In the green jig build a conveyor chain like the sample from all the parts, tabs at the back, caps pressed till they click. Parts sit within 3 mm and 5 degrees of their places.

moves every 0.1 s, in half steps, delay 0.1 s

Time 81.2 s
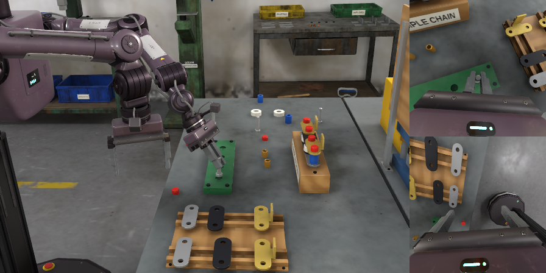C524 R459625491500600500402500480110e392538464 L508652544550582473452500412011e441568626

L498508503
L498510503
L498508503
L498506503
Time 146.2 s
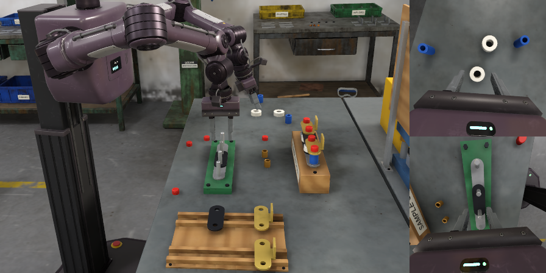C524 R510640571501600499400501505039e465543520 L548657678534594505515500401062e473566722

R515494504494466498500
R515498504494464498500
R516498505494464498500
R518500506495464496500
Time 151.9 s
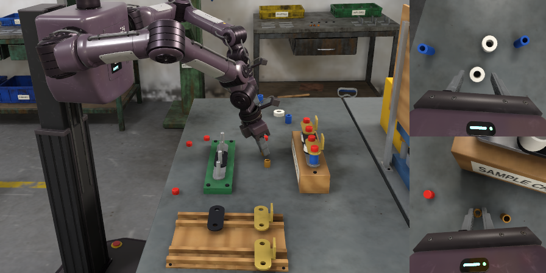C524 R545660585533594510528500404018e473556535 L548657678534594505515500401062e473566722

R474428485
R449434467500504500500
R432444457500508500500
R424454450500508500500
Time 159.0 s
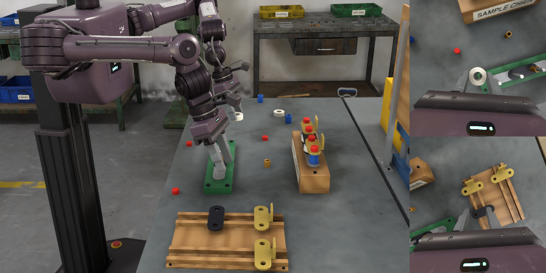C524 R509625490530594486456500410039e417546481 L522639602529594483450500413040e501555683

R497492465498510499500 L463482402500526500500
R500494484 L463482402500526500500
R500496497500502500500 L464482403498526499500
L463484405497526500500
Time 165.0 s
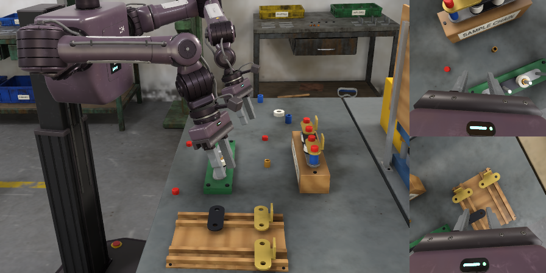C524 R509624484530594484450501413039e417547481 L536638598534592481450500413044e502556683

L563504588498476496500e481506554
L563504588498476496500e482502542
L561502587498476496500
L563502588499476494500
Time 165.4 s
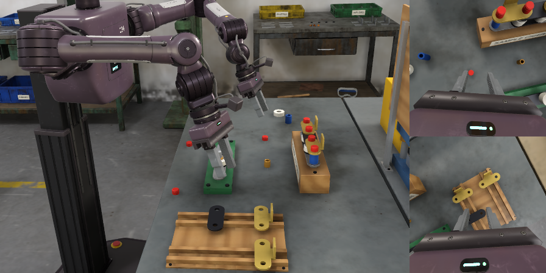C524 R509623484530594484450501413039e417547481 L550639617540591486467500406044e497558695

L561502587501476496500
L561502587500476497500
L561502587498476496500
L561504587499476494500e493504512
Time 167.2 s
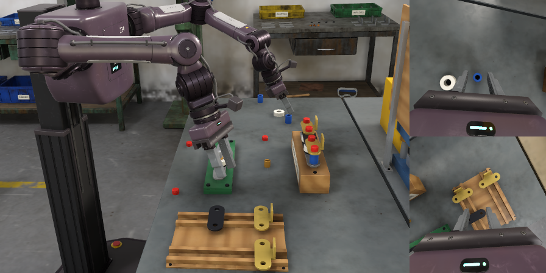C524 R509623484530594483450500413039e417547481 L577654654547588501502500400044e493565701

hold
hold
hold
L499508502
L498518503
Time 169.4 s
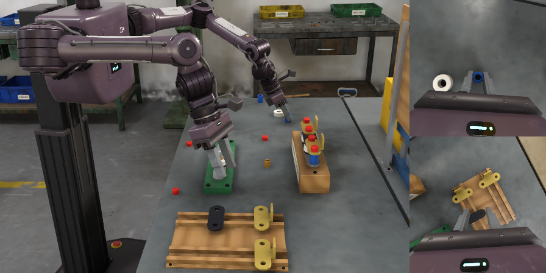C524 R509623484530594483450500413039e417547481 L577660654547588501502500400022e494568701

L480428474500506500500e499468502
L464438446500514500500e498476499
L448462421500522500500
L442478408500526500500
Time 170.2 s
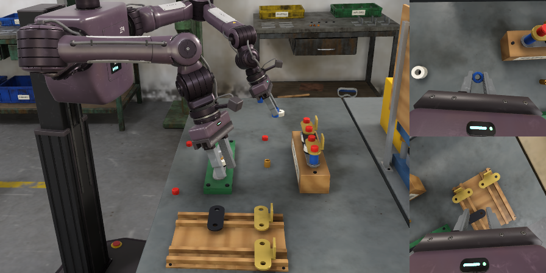C524 R509623484530594484450500413039e417547481 L557644622546588487472500404022e496561696

L438482408499526502500e523486452
L438484408499526502500e523490449
L440482409500526500500
L440482409500524500500
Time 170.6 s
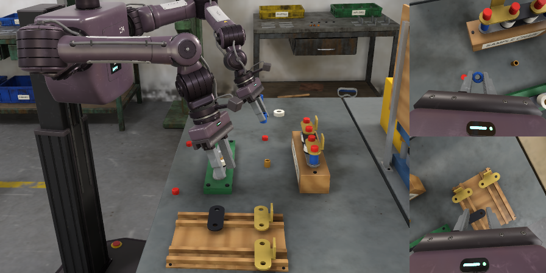C524 R509623484530594484450501413039e417546481 L543641601542588478453500411022e501558686

L438482408500526500500
L438482408499526502500
L437482409499526502500
L438482410498526499500e510490429
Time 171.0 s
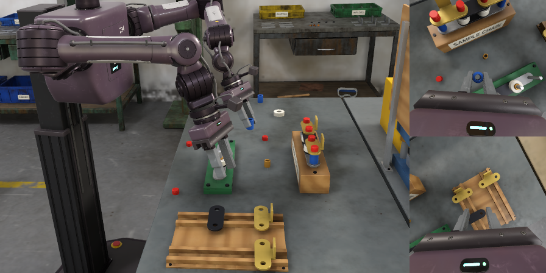C524 R509624483530594484450501413039e417547481 L530637580536588471437500422022e504557672

L438482410498526499500e506484425
L440482409500526500500e502488423
L438482410500524500500
L438482410499524502500
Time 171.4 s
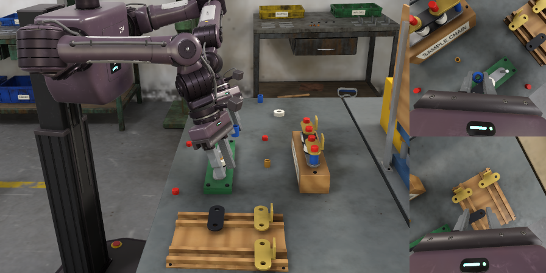C524 R509623483530594484450501413039e417546481 L517634559530588464423500436022e505554656

L440490414499526502500
L452518434498520499500
L468546457498512499500
L484548482
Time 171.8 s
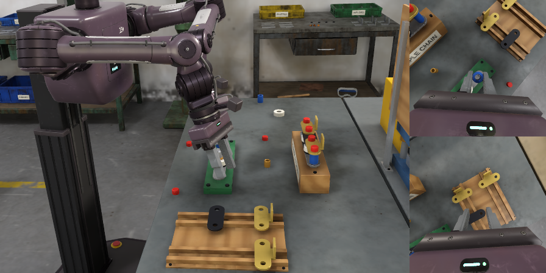C524 R509624483530594484450501413039e417546481 L506638544525588460415500448022e503557642

L497534498
L499518504
hold
hold
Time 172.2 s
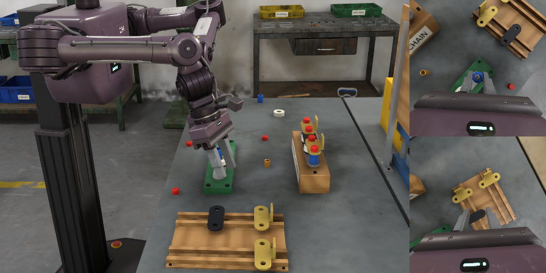C524 R509623484530594484450500413039e417546481 L506643543524588460415500448022e504560641

hold
hold
hold
L499498504
hold
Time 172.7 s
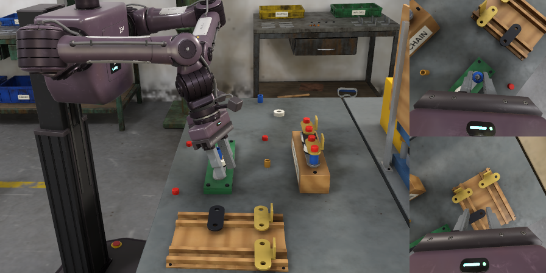C524 R509624483530594484450501413039e417546481 L506643544524588460415500448022e504560642

L499498504
hold
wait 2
L499504502
L499510502
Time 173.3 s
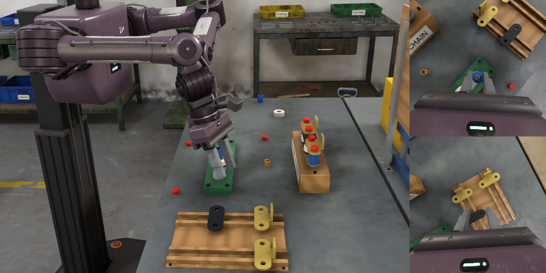C524 R509624484530594484450501413039e417546481 L506643544524588460415500448022e504560642

L499512502
L500510503
L500510503
L498508503
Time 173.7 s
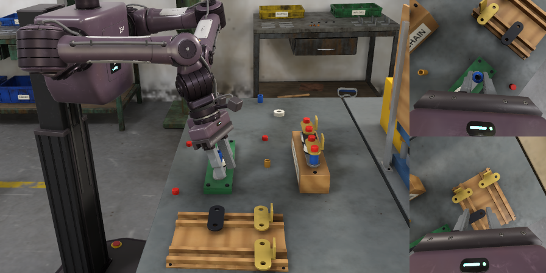C524 R509623484530594484450501413039e417546481 L506645544524588460415500448022e504561641

L498508503
hold
hold
hold
L499504502
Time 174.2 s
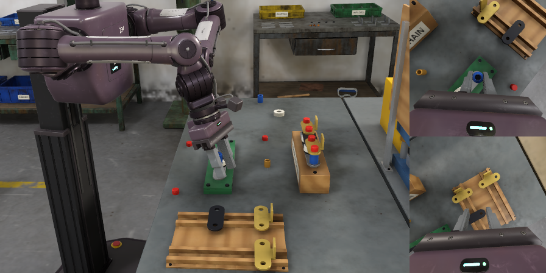C524 R509624483530594484450501413039e417546481 L506647544524588460415500448022e504562641

L499516502
L498530503
L499538502
L499534502
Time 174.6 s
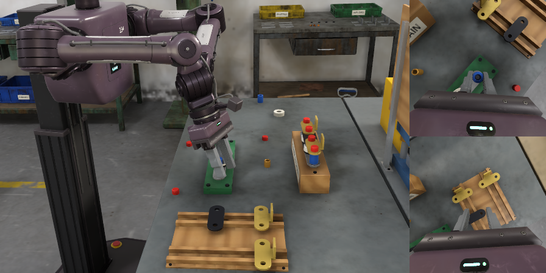C524 R509624483530594484450501413039e417546481 L506653544524588460415500448022e504565640

L500522503
L498512503
L498508503500500500514
hold
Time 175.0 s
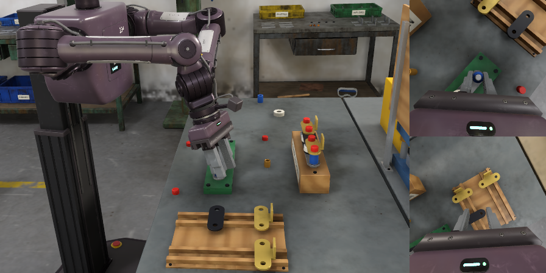C524 R509624484530594484450501413039e417546481 L506657544524588460415500448022e504568640

hold
hold
hold
hold
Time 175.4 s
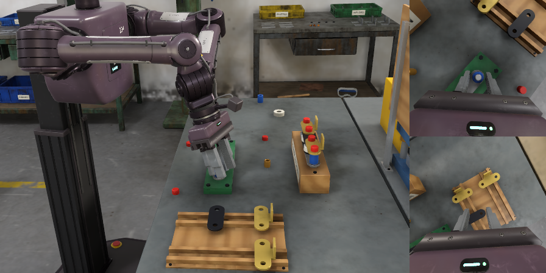C524 R509624483530594484450501413039e417546481 L506657544524588460415500448036e504568640

L499496502
L499484502
L499468502
L499444504e499464504
L499422507500498500508
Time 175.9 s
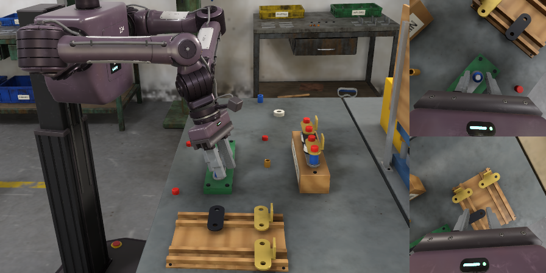C524 R509624483530594484450501413039e417547481 L506650544524588460415500448036e504563641

L508420532500492500500
L517434559500486500500
L525464584500482500500
L530490600500478500500
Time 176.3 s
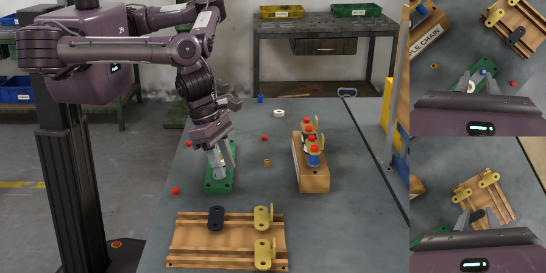C524 R509623483530594484450501413039e417547481 L510636555528588462420500440045e505556652

L532502607500474500500
L532502604500474500500
L531504603500474500500
L529504605500476500500e487496581
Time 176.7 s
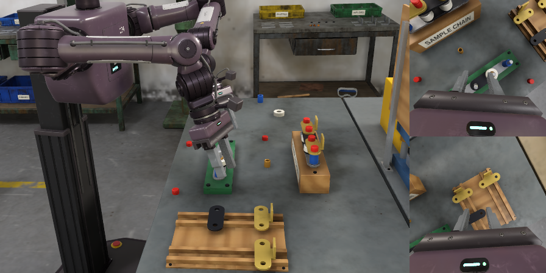C524 R509624484530594484450501413039e417547481 L517637578535588468433499426044e504556671

L531502606503476500500
L531502606502474501500
L531502606500474500500
L531502606500474500500
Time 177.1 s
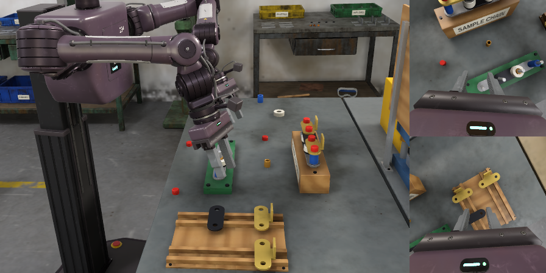C524 R509624484530594484450501413039e417546481 L524638601540588475448499414044e499557689

L531502606500474500500
L531502606501476498500e458504569
L529502605501476498500
L529502605500474500500
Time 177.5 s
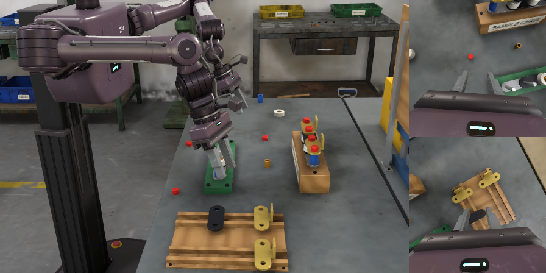C524 R509623484530594484450501413039e417547481 L531638623544588483465500406044e489558706

L528502606500474500500
L528502606502476501500
L529502605502476501500
L529502605500474500500
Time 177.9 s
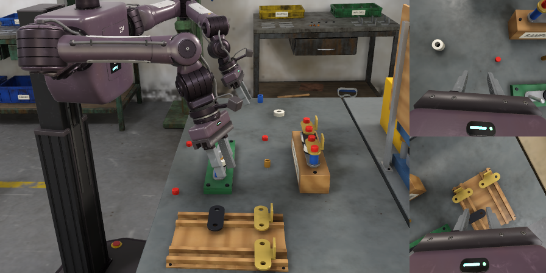C524 R509623484530594484450501413039e417547481 L538639647546588492484500401044e477562719

L529502605501474498500
L529502605501474498500
L529502605500474500500
L529500605500474500500
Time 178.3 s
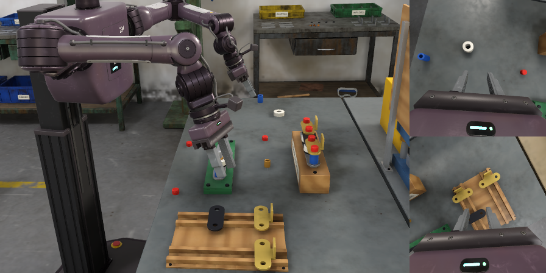C524 R509623484530594484450501413039e417547481 L545640670547588501504500400044e466566726

L528500604501476498500
L528502604501476498500
L528502604500474500500
L528502604500474500500
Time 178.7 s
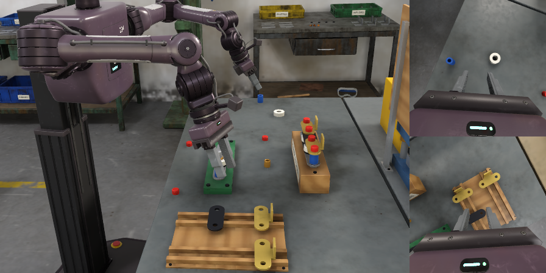C524 R509623484530594483450500413039e417546481 L552640693546588510523500403044e460568729

L526506602500474500500
L524514595501474498500
L516536566501484498500
L507558533500494500500
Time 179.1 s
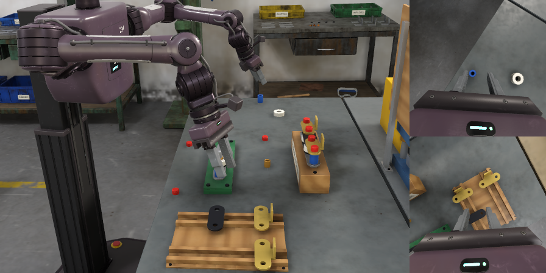C524 R509623484530594483450500413039e417546481 L557645713543588518539500408044e460568729

L503554512500498500500
L499534502
L497514498501500498500
hold
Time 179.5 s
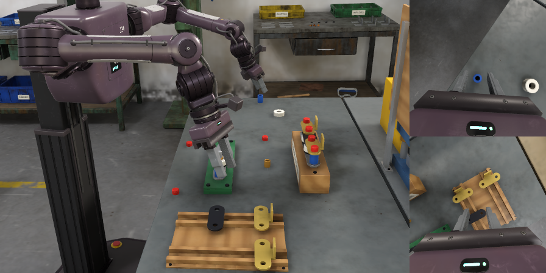C524 R509623484530594483450500413039e417546481 L558654714543588518540500408044e461569728

hold
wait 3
L497498498
L495498496
L497498498
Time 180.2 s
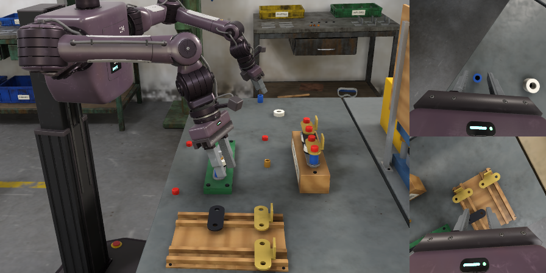C524 R509623484530594483450500413039e417546481 L557654714543588518540500408044e461569728

hold
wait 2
L496506499
L496516499
L497530500
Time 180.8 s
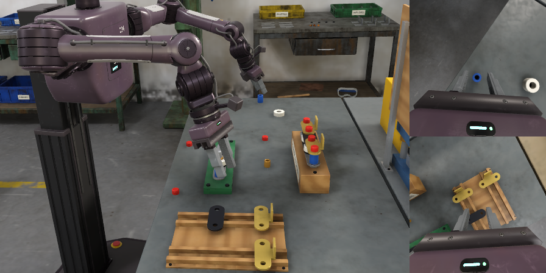C524 R509623484530594483450500413039e417546481 L557655714543588519540500408044e461569728

L497538500
L497532498
L497520498
L497508500
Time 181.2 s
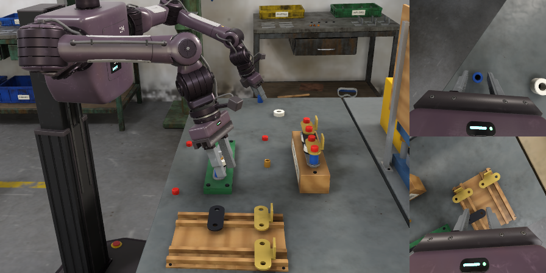C524 R509623484530594483450500413039e417546481 L557663714543588519540500408044e463570727

hold
hold
L497498498500500500460
L497498498500500500460
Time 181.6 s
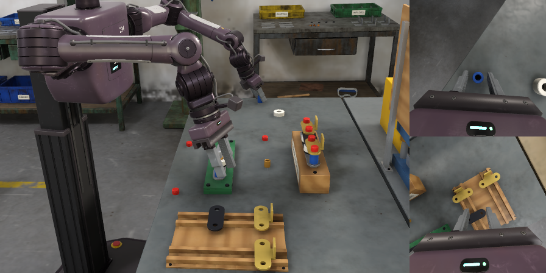C524 R509623484530594483450500413039e417546481 L557663714543588519540500408044e463570727

L498498499500500500460
hold
L497498500500500500461
hold
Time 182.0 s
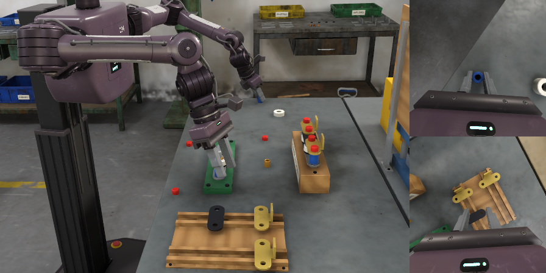C524 R509623484530594483450500413039e417546481 L557663714543588519540500408023e463570727

L497496500
L498484499
L498468496
L494444488500502500500
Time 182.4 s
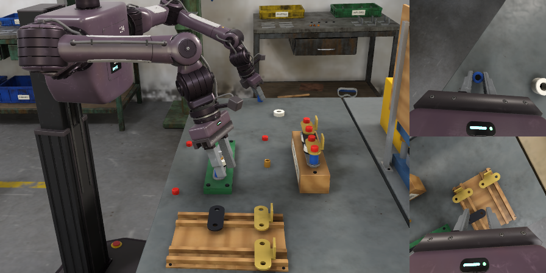C524 R509623484530594483450500413039e417546481 L557660713543588518540500408023e462570728

L488428473500504500500
L476440443500514500500
L467462416500522500500
L463474399500526500500
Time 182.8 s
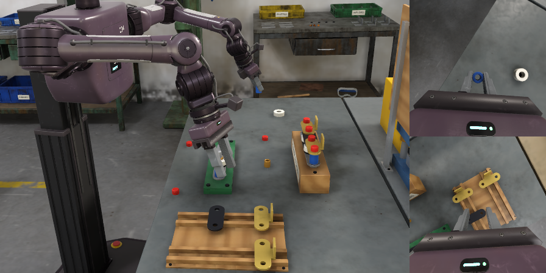C524 R509623484530594483450500413039e417546481 L552648702545588514530500405023e459569729

L462480396500526500500
L461484398500526500500
L460482399500526500500
L460482399500526500500
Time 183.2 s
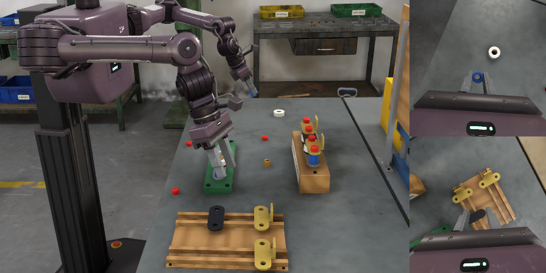C524 R509623484530594483450500413039e417546481 L544644679547588505511500401023e461568729

L459482397500526500500e540490481
L459484397499526502500
L461482401500526500500
L460484399500526500500
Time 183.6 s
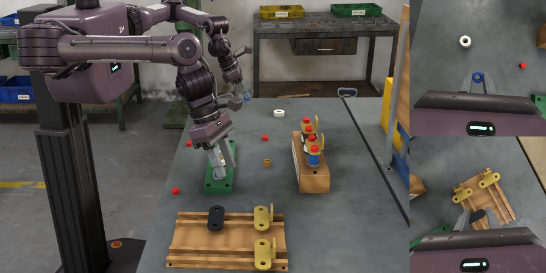C524 R509623484530594483450500413039e417546481 L536641657547588496491500400023e469567724

L458482398500526500500
L458482398499526502500
L460482399499526502500e562480447
L460482399500524500500
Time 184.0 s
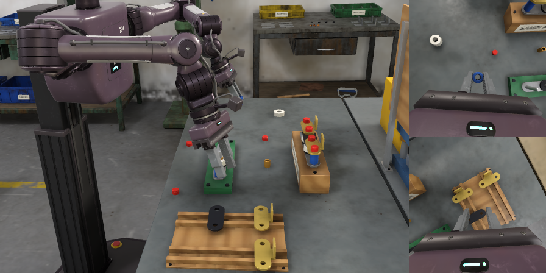C524 R509623484530594483450500413039e417547481 L527637634545588487472500404023e482564715

L460482399500524500500
L458482398500526500500
L457484400500526500500
L459484401499526502500e546478419
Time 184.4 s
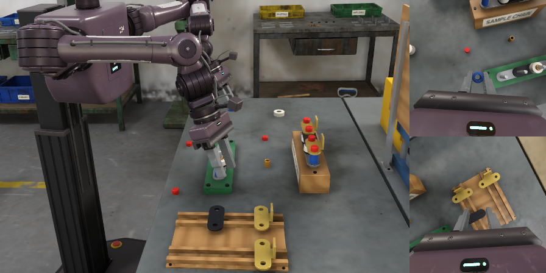C524 R509624484530594483450500413039e417547481 L518633611542588479454501411023e495560698

L460490405499526502500e536464419
L469518427498520499500e527484430
L479546455498512499500e519514456
L489550481
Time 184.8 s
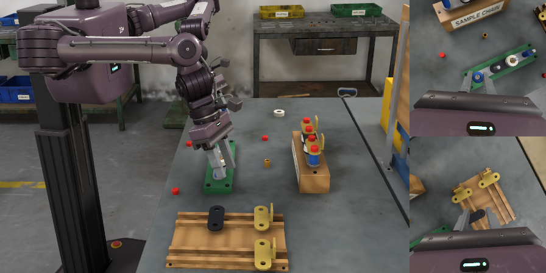C524 R509624483530594484450501413039e417547481 L512637595538588473441500419023e501557683

L498536499
L499518504
hold
hold
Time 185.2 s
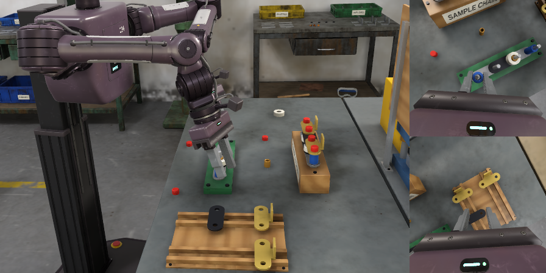C524 R509623484530594484450500413039e417546481 L512643594538588472441500419023e502560683

hold
hold
L499498504
L501498506
hold
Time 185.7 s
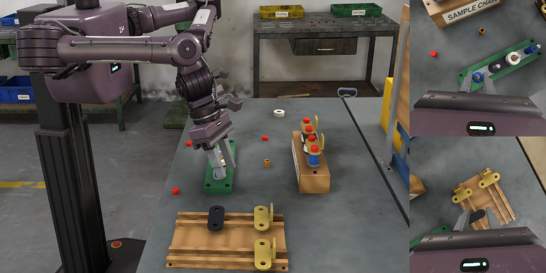C524 R509624483530594484450501413039e417546481 L512642594538588472441500419023e502560683

hold
hold
L499504502
L498510503
L498512503
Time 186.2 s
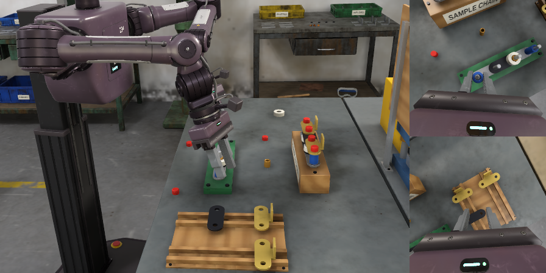C524 R509624483530594484450501413039e417546481 L512643595538588472441500419023e502561683

L499512504
L499512502
L499510502
hold
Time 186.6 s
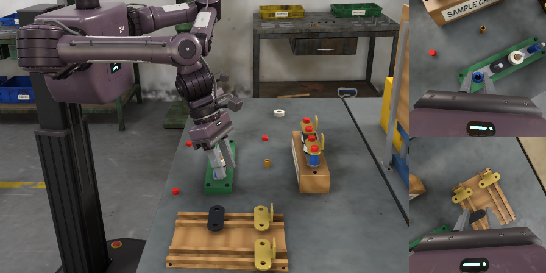C524 R509623484530594484450501413039e417546481 L512646595538588472441500419023e502562683

hold
hold
L498506503
L498518503
